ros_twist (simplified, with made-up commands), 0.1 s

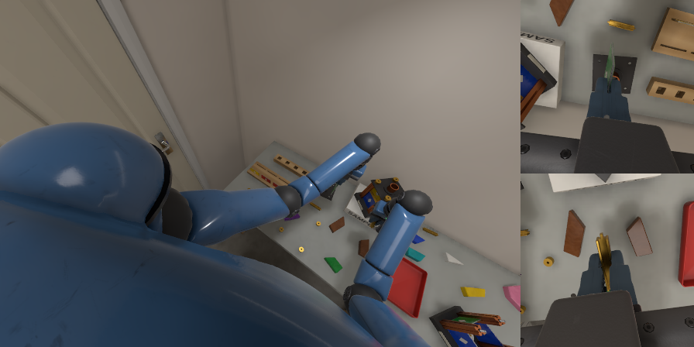R 528 -245 204, 13 -1 -99, -9 -100 0, 11. L 598 -62 259, 0 0 -100, 9 100 0, 2. Base. Camera 91 32 891, 48 29 -83, 51 -86 0

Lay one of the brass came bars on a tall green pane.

right_twist: {linear: {x: 0.000, y: 0.000, z: 0.000}, angular: {x: 0.00, y: 0.00, z: 0.00}}
right_gripper: {position: 0.000}
left_twist: {linear: {x: 0.000, y: 0.000, z: 0.000}, angular: {x: 0.00, y: 0.00, z: 0.00}}
left_gripper: {position: 0.000}
cmd_vel: {linear: {x: -0.111, y: -0.121}, angular: {z: -0.30}}
